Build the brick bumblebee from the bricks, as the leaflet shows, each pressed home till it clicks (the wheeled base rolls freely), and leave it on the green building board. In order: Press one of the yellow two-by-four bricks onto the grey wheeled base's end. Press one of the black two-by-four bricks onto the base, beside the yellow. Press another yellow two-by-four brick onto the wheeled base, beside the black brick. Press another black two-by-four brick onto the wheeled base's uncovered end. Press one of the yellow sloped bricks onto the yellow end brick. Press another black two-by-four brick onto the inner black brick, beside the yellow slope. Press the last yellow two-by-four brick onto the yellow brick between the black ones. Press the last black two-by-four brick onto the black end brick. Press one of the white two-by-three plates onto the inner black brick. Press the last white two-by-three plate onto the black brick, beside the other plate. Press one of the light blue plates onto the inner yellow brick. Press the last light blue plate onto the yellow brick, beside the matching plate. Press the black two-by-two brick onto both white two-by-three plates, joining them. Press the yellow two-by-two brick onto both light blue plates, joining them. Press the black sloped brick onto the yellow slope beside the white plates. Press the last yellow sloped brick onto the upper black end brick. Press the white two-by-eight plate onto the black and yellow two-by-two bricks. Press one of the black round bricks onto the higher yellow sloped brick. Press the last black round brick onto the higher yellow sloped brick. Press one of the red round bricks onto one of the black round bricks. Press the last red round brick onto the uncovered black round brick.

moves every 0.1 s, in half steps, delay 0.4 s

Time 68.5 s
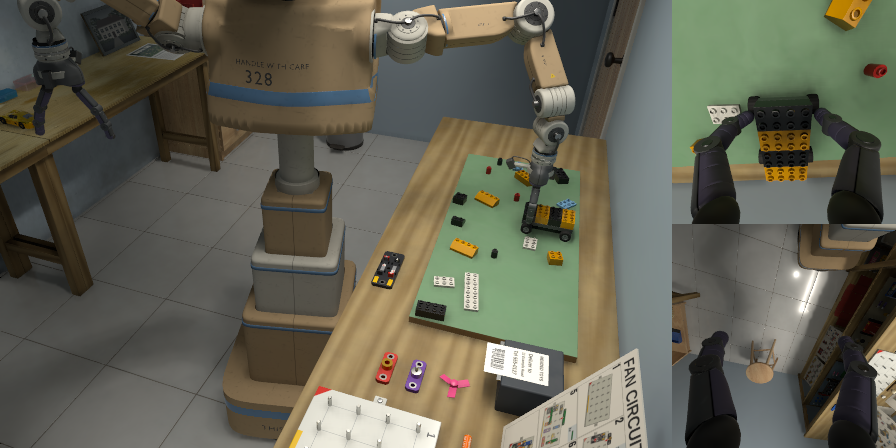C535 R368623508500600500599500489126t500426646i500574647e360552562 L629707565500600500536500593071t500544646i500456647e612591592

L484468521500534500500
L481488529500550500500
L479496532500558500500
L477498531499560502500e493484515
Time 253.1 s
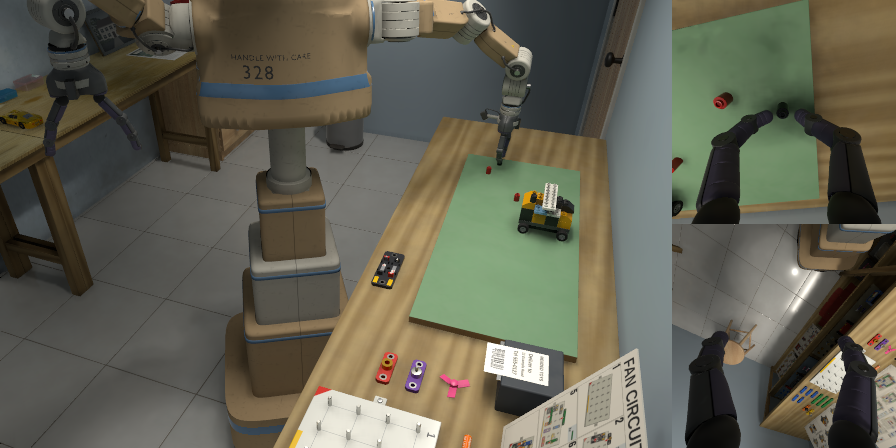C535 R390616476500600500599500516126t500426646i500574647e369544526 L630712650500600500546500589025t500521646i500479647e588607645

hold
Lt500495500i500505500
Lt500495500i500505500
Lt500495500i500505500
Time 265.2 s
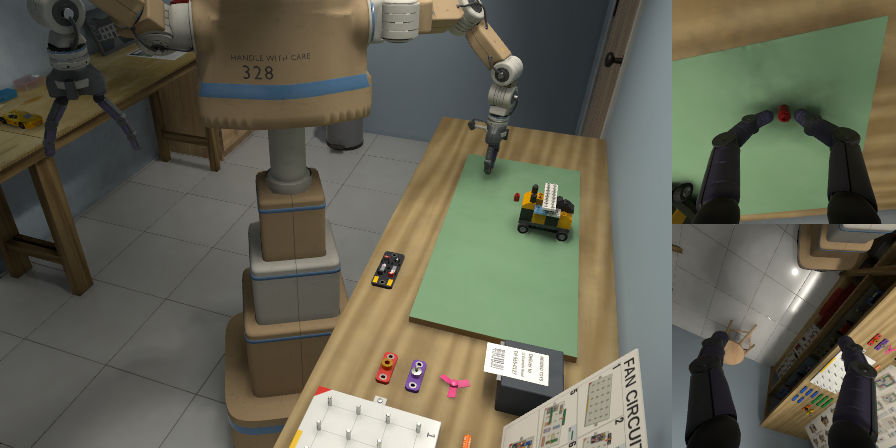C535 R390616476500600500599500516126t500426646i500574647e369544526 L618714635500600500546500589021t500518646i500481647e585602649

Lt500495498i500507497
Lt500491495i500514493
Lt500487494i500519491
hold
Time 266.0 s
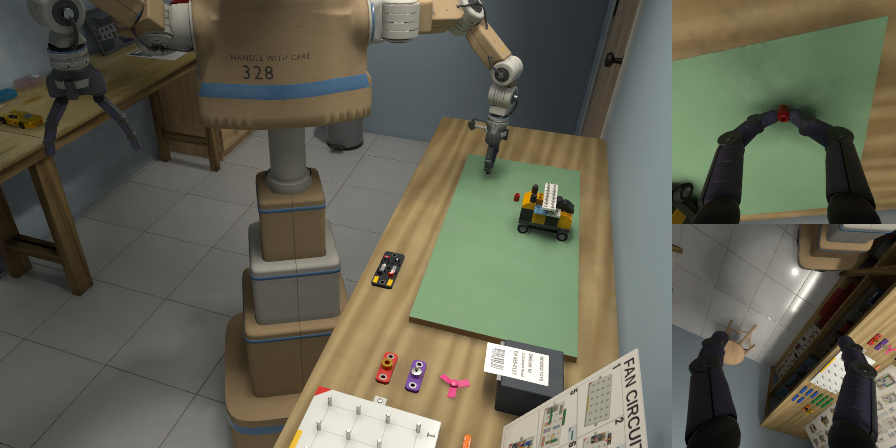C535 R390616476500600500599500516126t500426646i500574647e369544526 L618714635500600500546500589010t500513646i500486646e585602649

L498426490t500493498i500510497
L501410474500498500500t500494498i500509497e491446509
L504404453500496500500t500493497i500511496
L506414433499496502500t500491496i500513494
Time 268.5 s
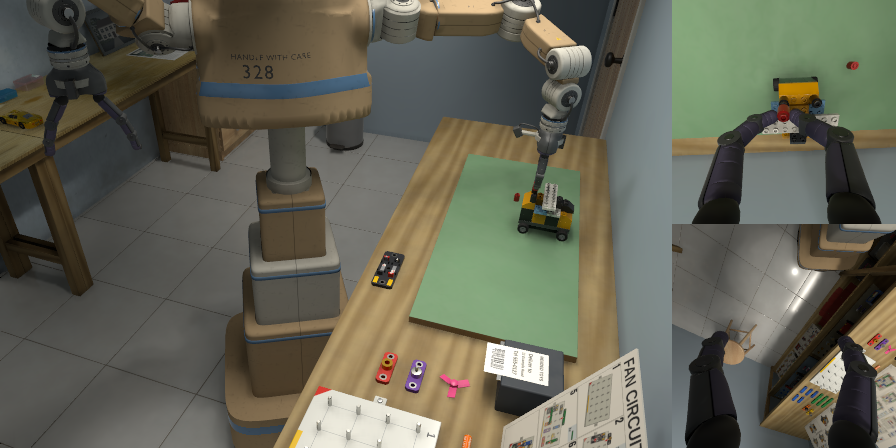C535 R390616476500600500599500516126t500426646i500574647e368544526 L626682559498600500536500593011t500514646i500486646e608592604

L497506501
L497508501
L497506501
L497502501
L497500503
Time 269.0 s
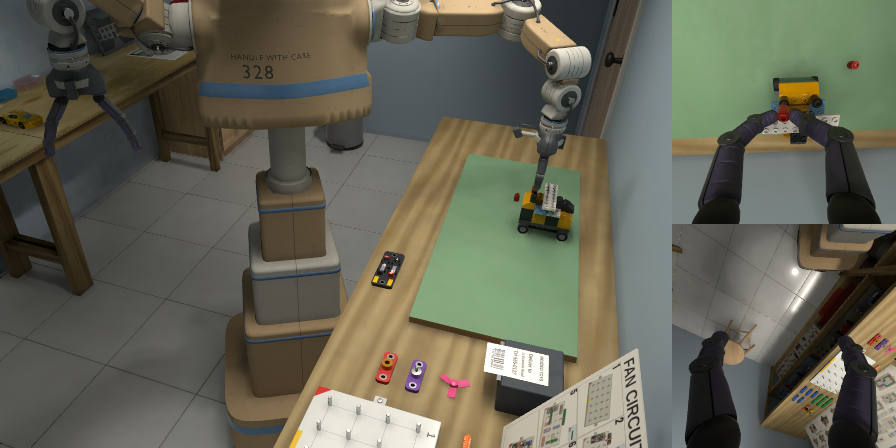C535 R390616476500600500599500516126t500426646i500574647e368544526 L626683559498600501536500593011t500514646i500486646e608592603

hold
hold
hold
hold
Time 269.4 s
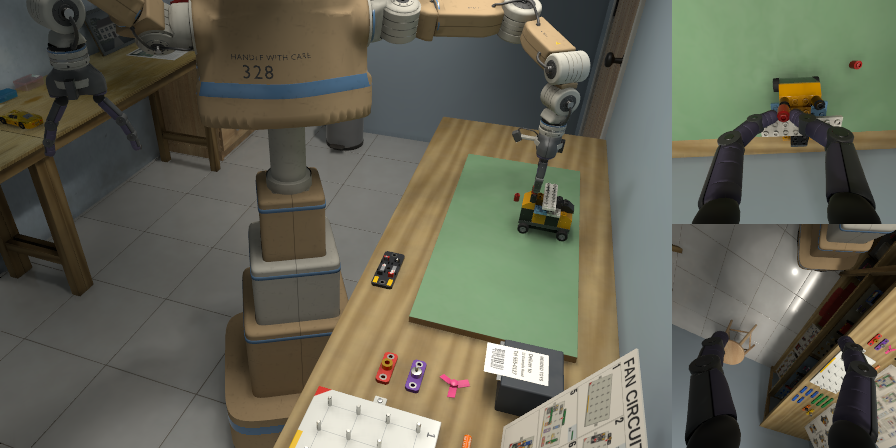C535 R390616476500600500599500516126t500426646i500574647e368544526 L626685558498600501536500593011t500514646i500486646e608593603

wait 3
L498498504
hold
L498500504
L497500501
L497502501
L497504501
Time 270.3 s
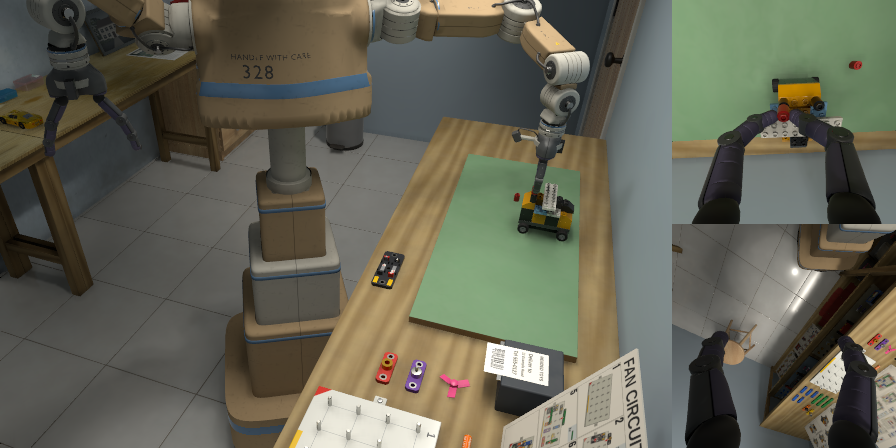C535 R390616476500600500599500516126t500426646i500574647e368544526 L626685559498600501536500593011t500514646i500486646e608593603

L497504501
L497504501t500493497i500510496
L499504502t500491497i500512496
Lt500490496i500514495
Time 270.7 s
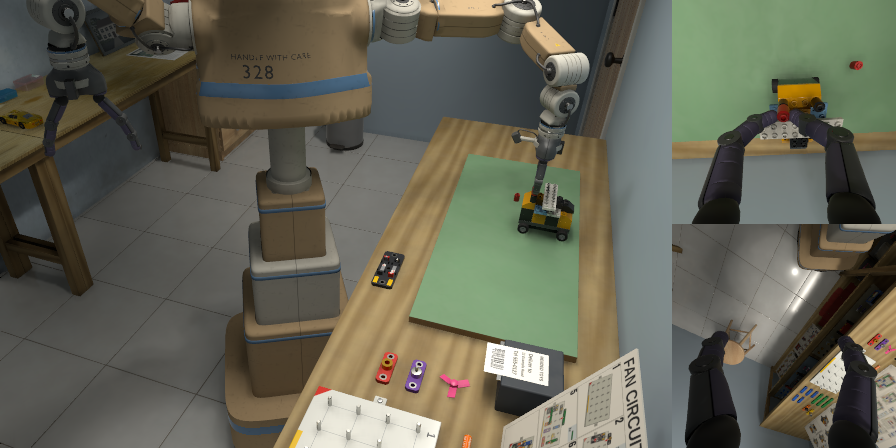C535 R390616476500600500599500516126t500426646i500574647e368544526 L626686559498600501536500593011t500513646i500486646e608593603

L497502503t500489495i500515494
Lt500488495i500517493
Li500518493
Lt500488495
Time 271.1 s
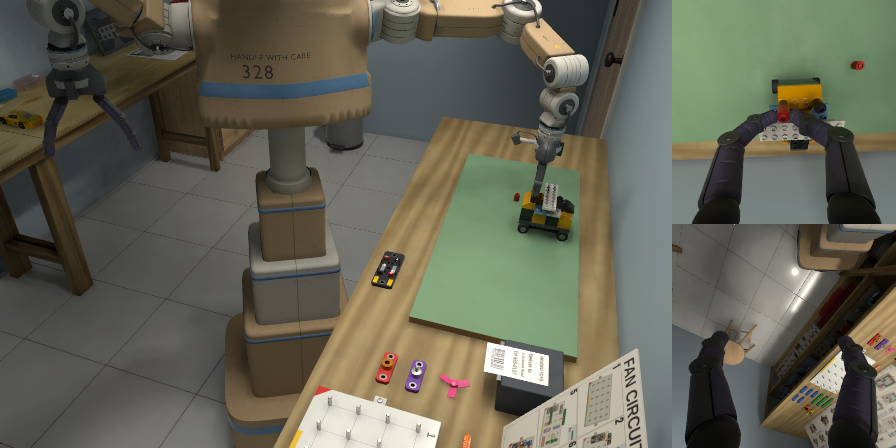C535 R390616476500600500599500516126t500426646i500574647e368544526 L626687559498600501536500593010t500513646i500486646e608593602

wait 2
L499498502
Lt500491496i500514495
L499498502t500497499i500505499
Lt500501500i500499500
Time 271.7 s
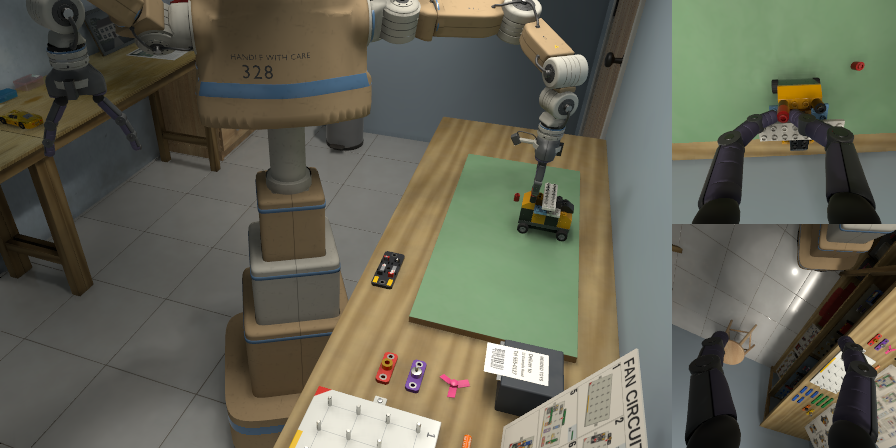C535 R390616476500600500599500516126t500426646i500574647e368544526 L626687559498600501536500593010t500513645i500486646e608593602

Lt500503500i500497500
Lt500504500i500495500
hold
L497496501t500503500i500498500
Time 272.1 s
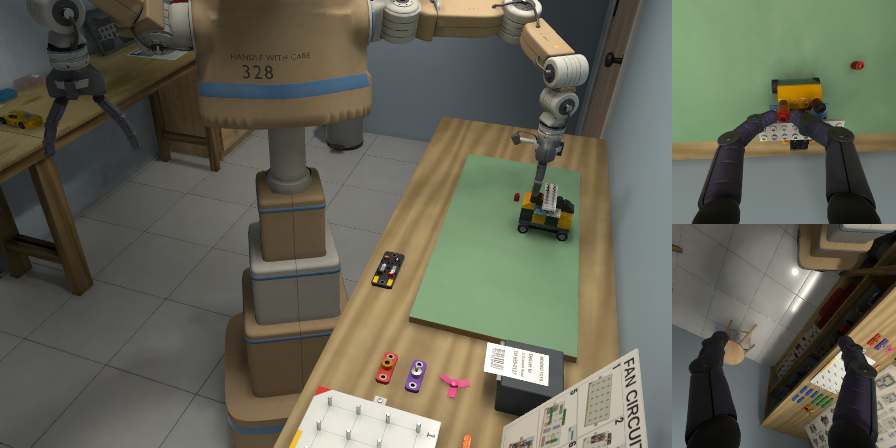C535 R390616476500600500599500516126t500426646i500574647e368544526 L626687559498600501536500593011t500514646i500486646e608593602

Lt500503500i500499500
hold
Li500499500
hold
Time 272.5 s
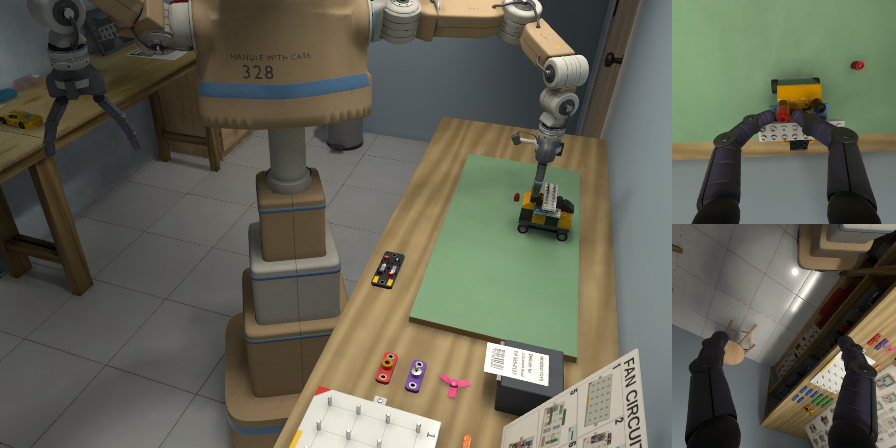C535 R390616476500600500599500516126t500426646i500574647e368544526 L626687559498600501536500593020t500518646i500481646e608593602

hold
L497484501
L498470505t500501500i500499500
L498458519
L499452537500502500500
L500468572500506500500
L504492603500508500500
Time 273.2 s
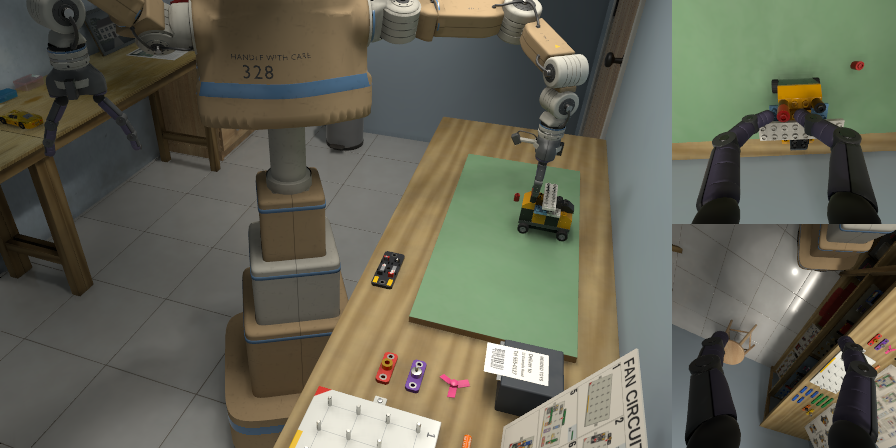C535 R390616476500600500599500516126t500426646i500574647e368544526 L626686559498600501536500593023t500520646i500480646e608593603

L505510614500510500500e476462573
L504528607500510500500e476468562
L503556585499510497500
L501582560499510497500
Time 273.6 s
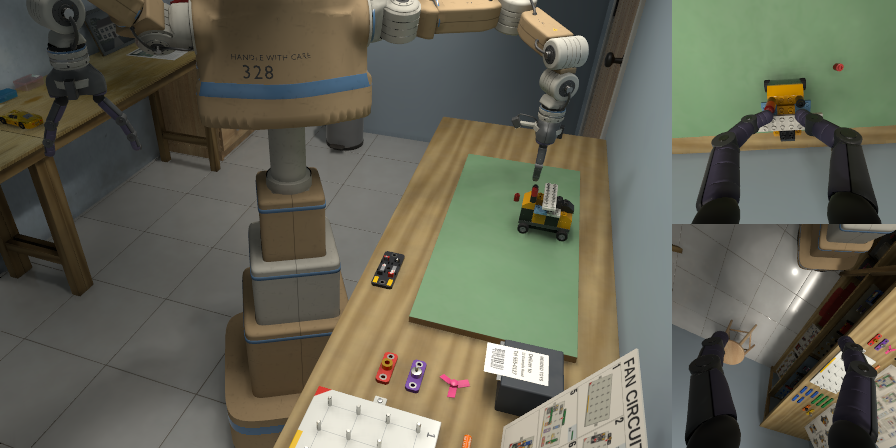C535 R390616476500600500599500516126t500426646i500574647e368544526 L627678567499600501538500593025t500521646i500479646e607589612

L501590538
L500582520500504500500
L498560510
L498534504
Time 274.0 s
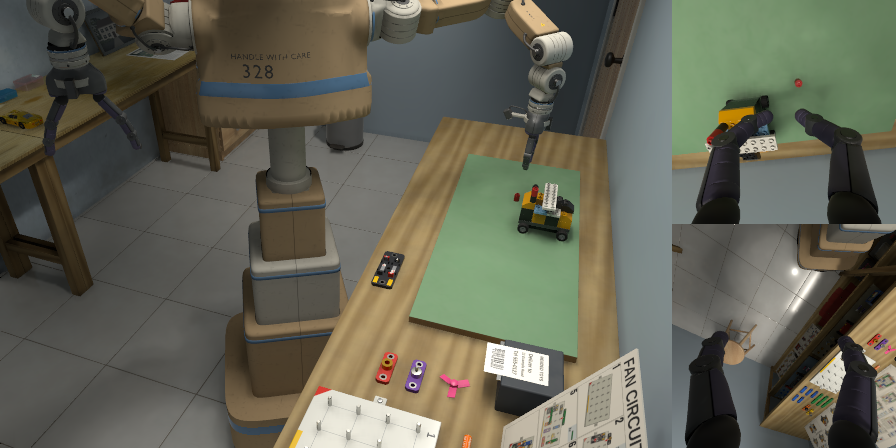C535 R390615476500600500599500516126t500426646i500574647e368544526 L628685589499600500545500589025t500521646i500479646e602584625

L497514501
L497502501
hold
L497498501
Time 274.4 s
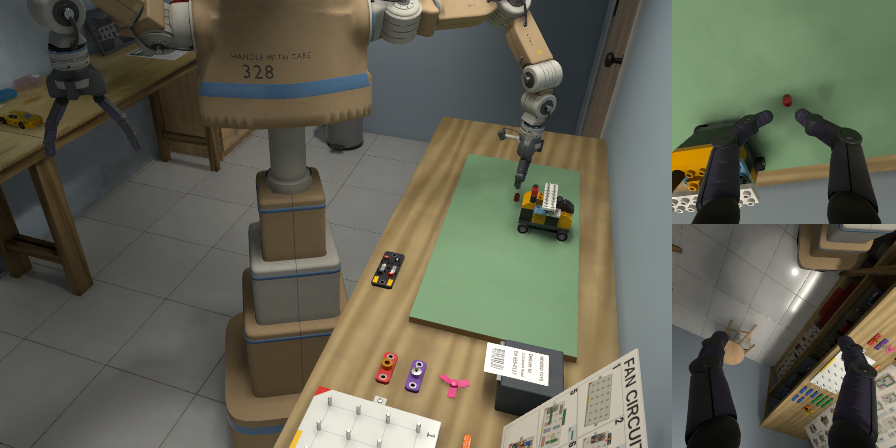C535 R391616476500600500599500516126t500426646i500574647e368544526 L629703595499600501548500588025t500521646i500479646e605589619

hold
hold
hold
L500498504
L501500507
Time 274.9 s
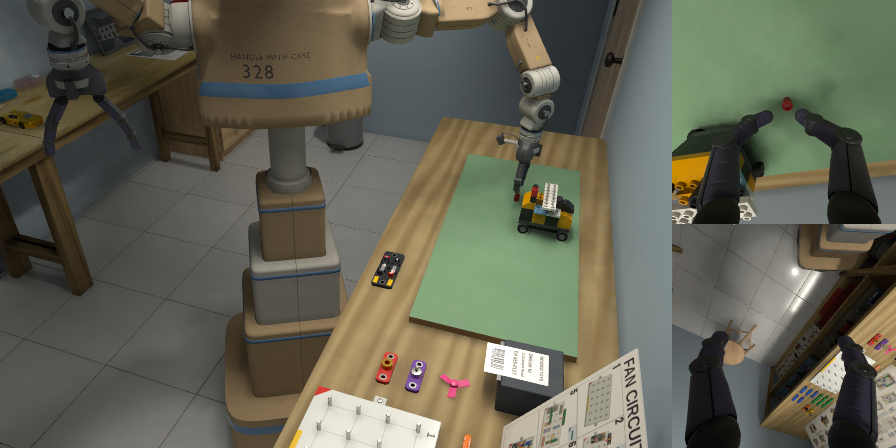C535 R390616476500600500599500516126t500426646i500574647e368544526 L628706595500600500548500588025t500521646i500479646e606590617

L501506507
L501512507
L500520504
L497526503
L499520502
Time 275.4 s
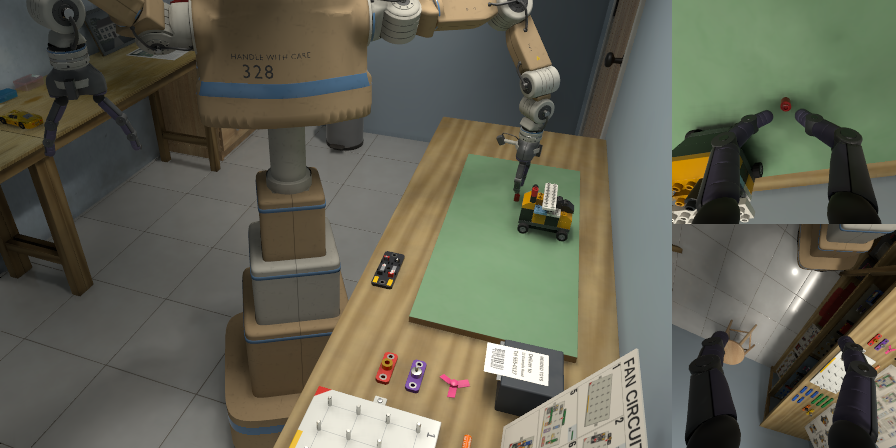C535 R390616476500600500599500516126t500426646i500574647e368544526 L629706595500600500548500588025t500521646i500479646e606590617

L497514501
L497506501
hold
hold
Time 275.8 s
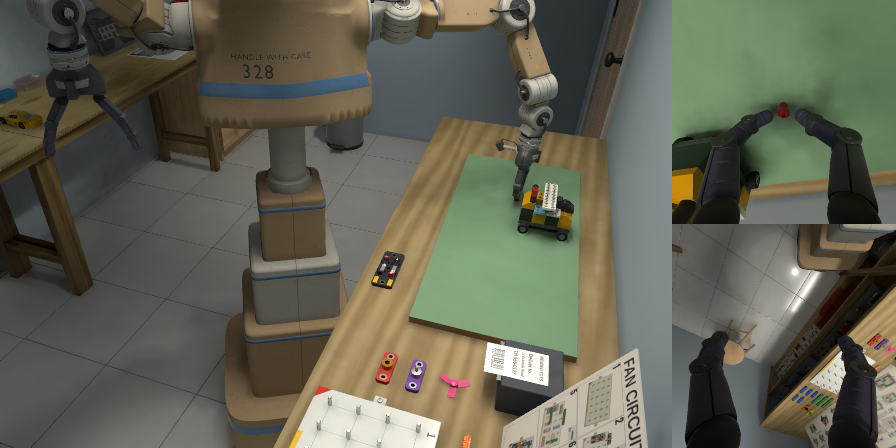C535 R390616476500600500599500516126t500426646i500574647e368544526 L629712596499600501548500588025t500521646i500479646e607592614

Lt500496500i500505500
hold
Lt500496500
Lt500496500i500505500
Lt500496500i500505500
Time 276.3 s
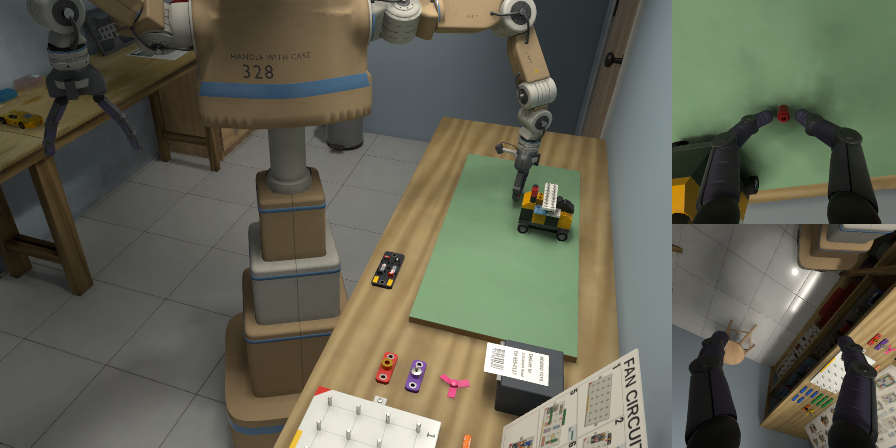C535 R390616476500600500599500516126t500426646i500574647e368544526 L629713596500600500548500588025t500521646i500480646e607594612

Lt500496500i500505500
Lt500498499i500504498
Lt500494497i500511495
Lt500489495i500518492
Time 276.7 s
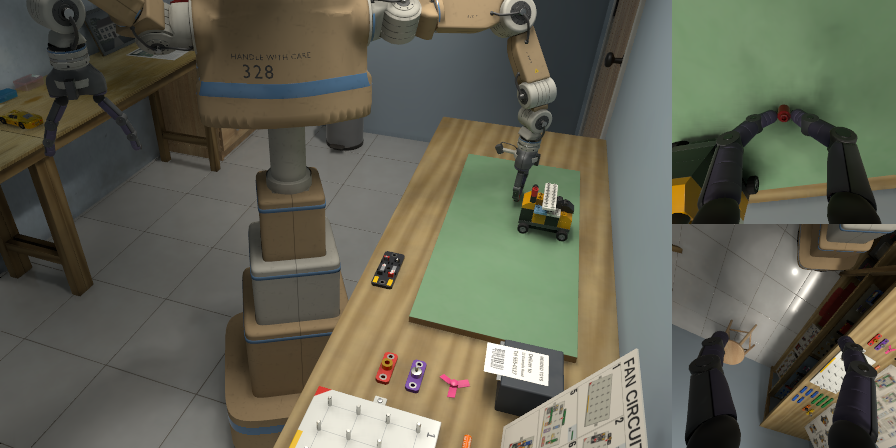C535 R390616476500600500599500516126t500426646i500574647e368544526 L629713596500600500548500588014t500516646i500485647e607594612

Lt500487495i500518492
hold
hold
L497482501t500488495
L497464501i500518492
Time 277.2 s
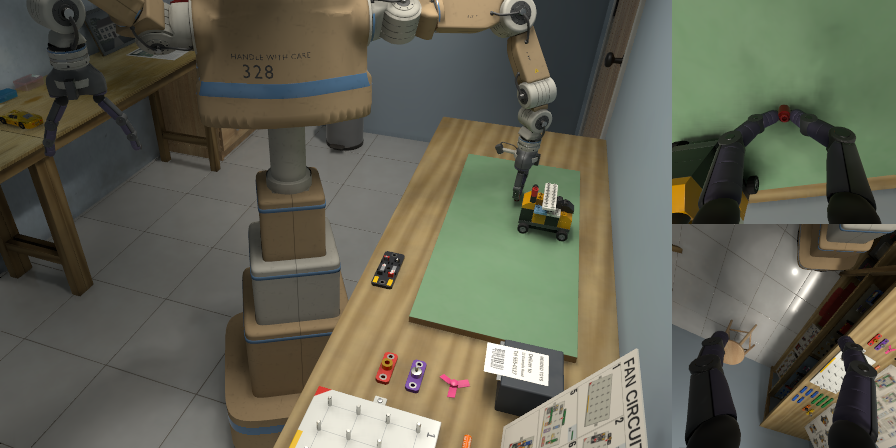C535 R390616476500600500599500516126t500426646i500574647e368544526 L629713596500600500548500588011t500515645i500487646e607594612

L498436499
L499410497500498500500
L499392488500494500500
L498384475500490500500
L501396450502488501500
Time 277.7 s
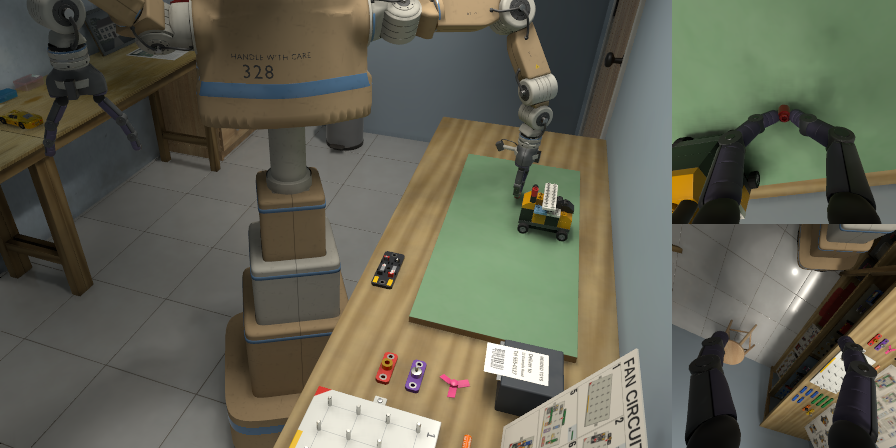C535 R390616476500600500599500516126t500426646i500574647e368544526 L629710596500600500548500588010t500514646i500487646e606592615

L501420424504488502500
L502454409503490503500
L503484407501492503500
L499502434500494500500
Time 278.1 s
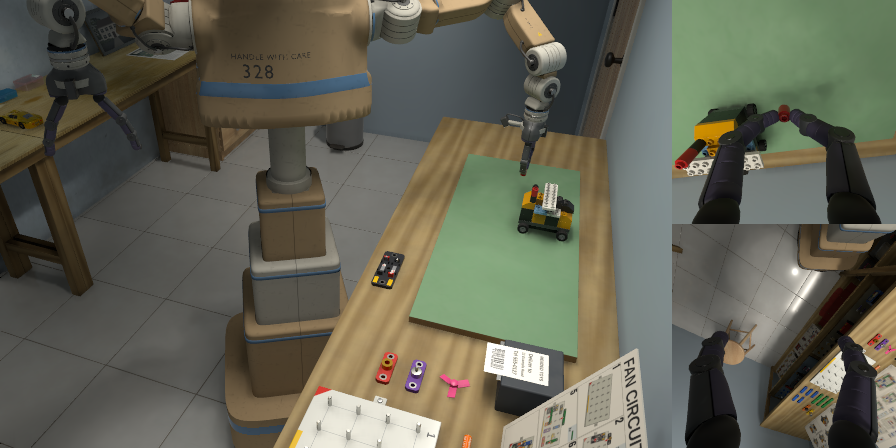C535 R390616476500600500599500516126t500426646i500574647e368544526 L629688593501600500544500590010t500514646i500487646e602583625

L497506463500496500500
L496504489
hold
L499498502
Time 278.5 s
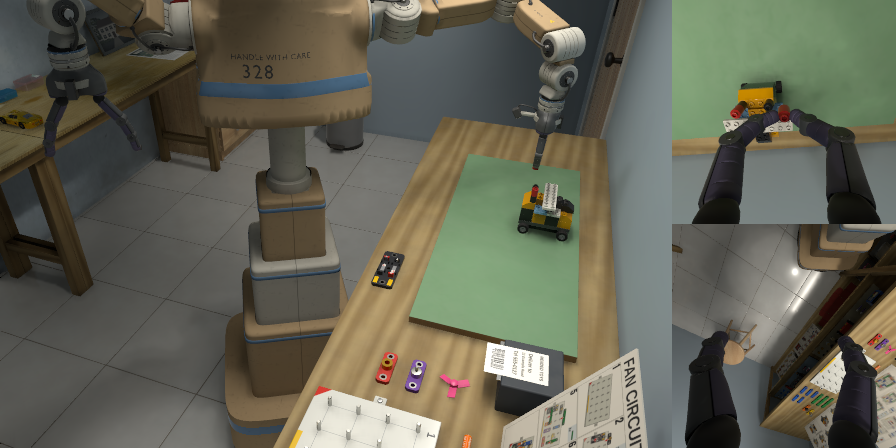C535 R391616476500600500599500516126t500426646i500574647e369544526 L630677575499600501537499593010t500514646i500487646e606585616

hold
L497498501
hold
hold
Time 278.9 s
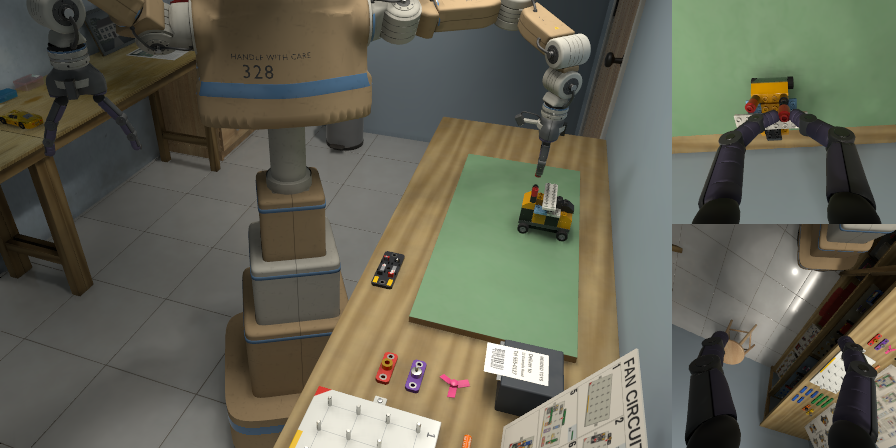C535 R390616476500600500599500516126t500426646i500574647e368544526 L630679570499600502536499593010t500514646i500487646e607587611

L497502501
L497510501
L497516501
L497518501
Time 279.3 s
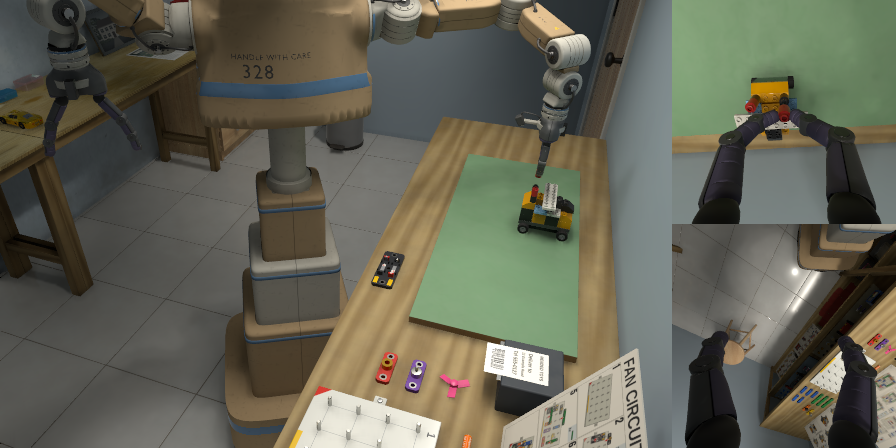C535 R390616476500600500599500516126t500426646i500574647e368544526 L630679570499600502536499593010t500514646i500487646e607587611

L497514501
L497508501
L497504503
hold
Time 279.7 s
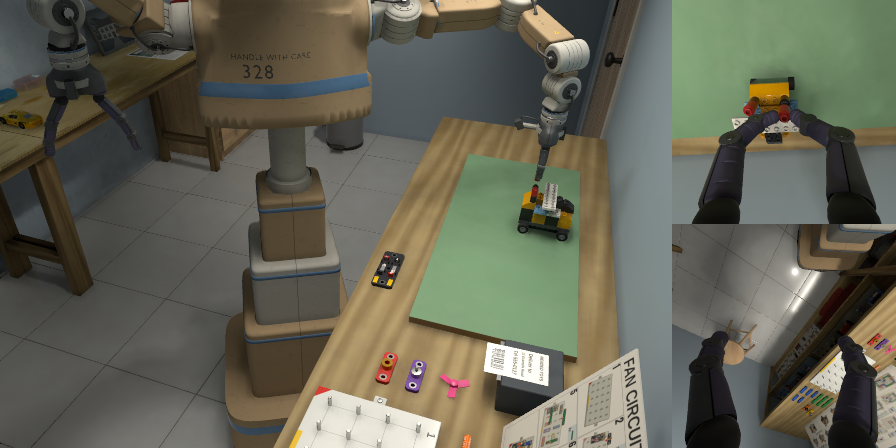C535 R390616476500600500599500516126t500426646i500574647e368544526 L630682570499600502536499593010t500514646i500487646e607588610

hold
L499498502
hold
hold
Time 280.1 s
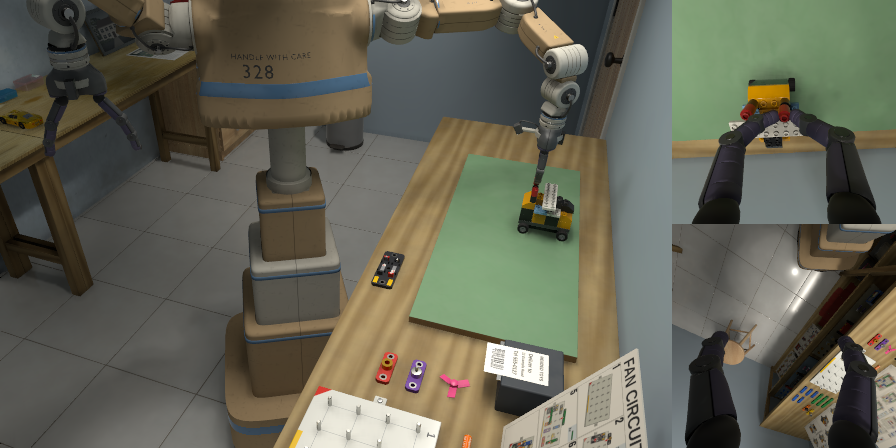C535 R390616476500600500599500516126t500426646i500574647e368544526 L630685570499600502536499593010t500514646i500487646e607589610

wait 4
L497498503
hold
L498498504
L498498504
L497500503
L497502501
L497504501
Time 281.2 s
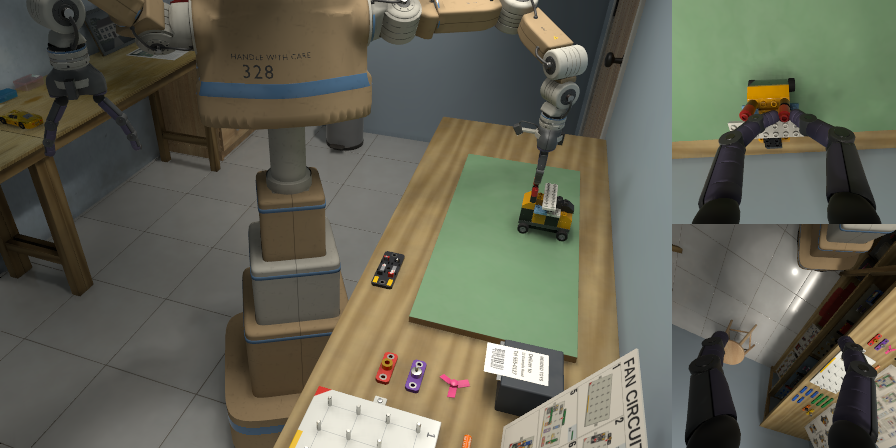C535 R390616476500600500599500516126t500426646i500574647e368544526 L630685570499600502536499593010t500514646i500487646e607589610

L497506501
L497506501i500517493
L499506502
hold
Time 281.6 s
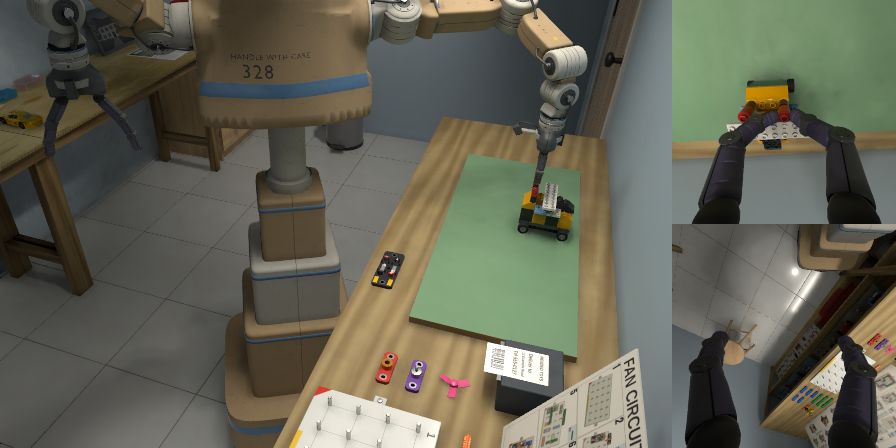C535 R390616476500600500599500516126t500426646i500574647e368544526 L630686570499600502536499593010t500514646i500487646e607589610

hold
hold
L497502501
hold
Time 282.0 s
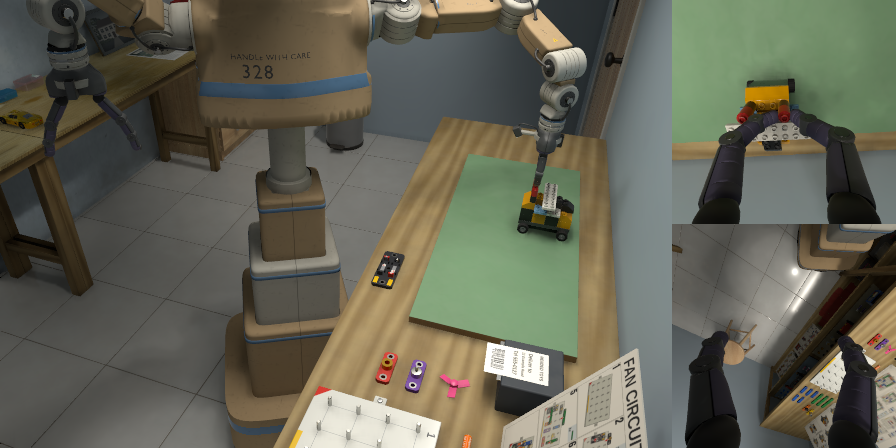C535 R390616476500600500599500516126t500426646i500574647e368544526 L630687570499600501536499593010t500514645i500488646e608589609

hold
hold
L499500502
L499496502t500491496i500513495
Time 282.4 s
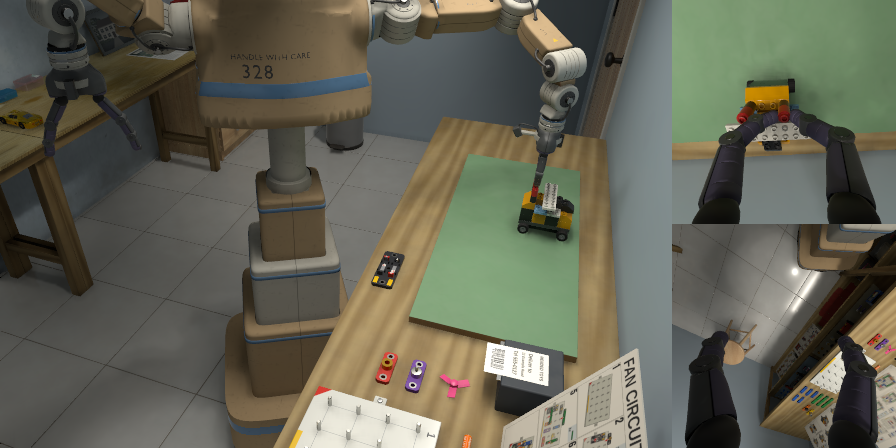C535 R390616476500600500599500516126t500426646i500574647e368544526 L630687570499600502536499593010t500514645i500488646e608589609

Lt500497499i500505499
Lt500501500i500499500
L497498503t500503500i500497500
Lt500505500i500496500
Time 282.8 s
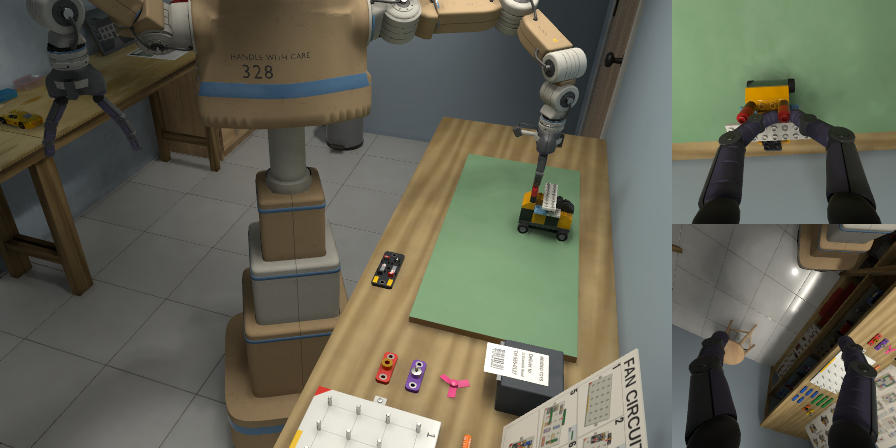C535 R390616476500600500599500516126t500426646i500574647e368544526 L630687570499600502536499593010t500514645i500487646e608589609

hold
Lt500502500i500497500
hold
Lt500501500i500498500
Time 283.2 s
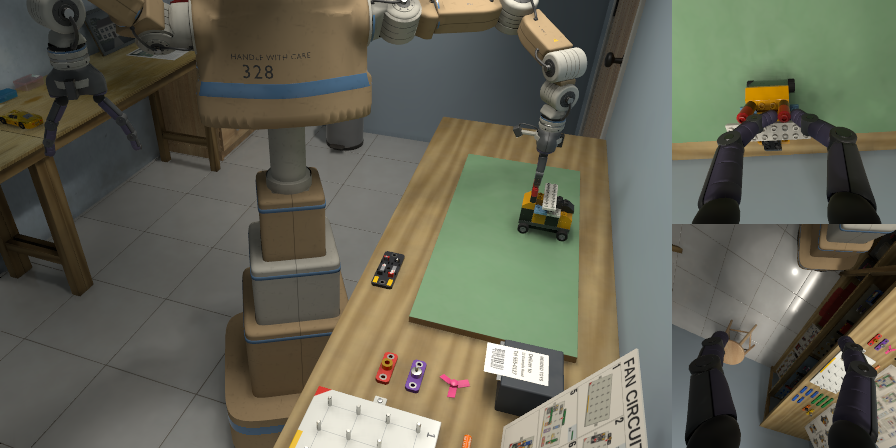C535 R390616476500600500599500516126t500426646i500574647e368544526 L630687570499600502536499593015t500516646i500485646e608589609

Li500498500
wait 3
L497484501
L494468504t500506500i500493500
L479450512t500513500i500487500e494490528
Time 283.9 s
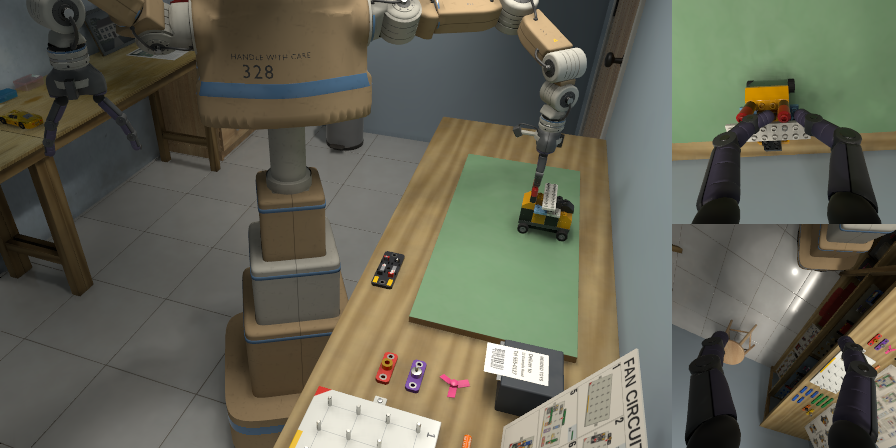C535 R390616476500600500599500516126t500426646i500574647e368544526 L630687570499600502536499593024t500520646i500480646e608589609

L459438523e488480541
L432450539e481458553
L411472552e475450555
L407486550
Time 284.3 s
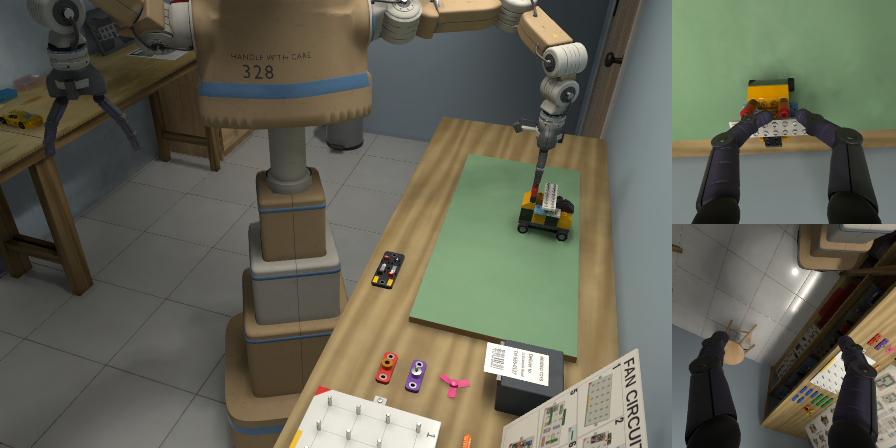C535 R390616476500600500599500516126t500426646i500574647e368544526 L630682570499600502536499593030t500524646i500477646e607588610

L416494545
L442502531
L470508517
L488506508
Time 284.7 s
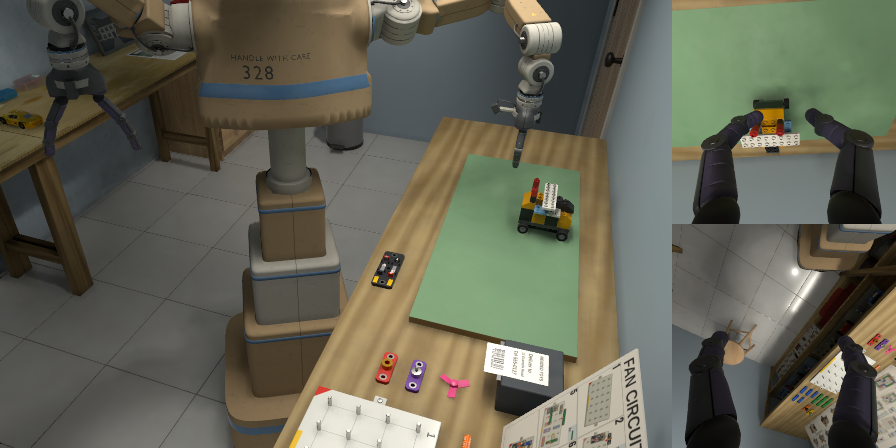C535 R390616476500600500599500516126t500426646i500574647e368544526 L614674579500600501536499593049t500533646i500467647e603580622

L496502505
hold
hold
hold
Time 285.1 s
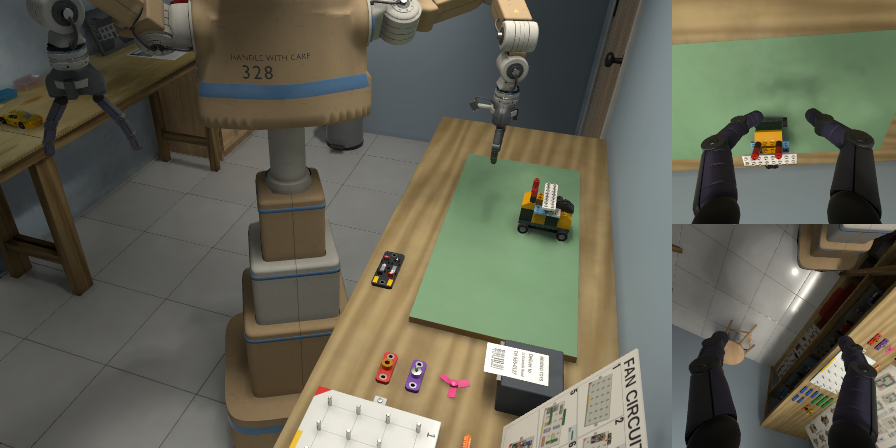C535 R390616476500600500599500516126t500426646i500574647e369544526 L604675584500600502536499593050t500533646i500467647e600577628

hold
hold
hold
hold
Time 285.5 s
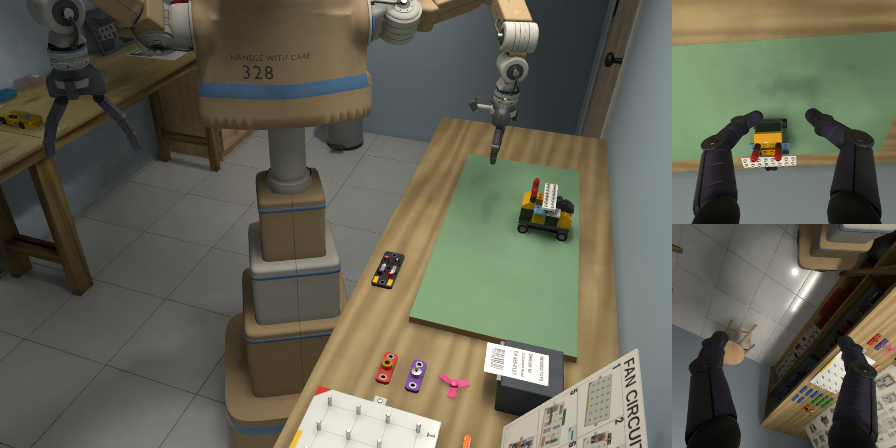C535 R390616476500600500599500516126t500426646i500574647e369544526 L604675584499600502536499593050t500533646i500467647e600577628

hold
hold
hold
hold
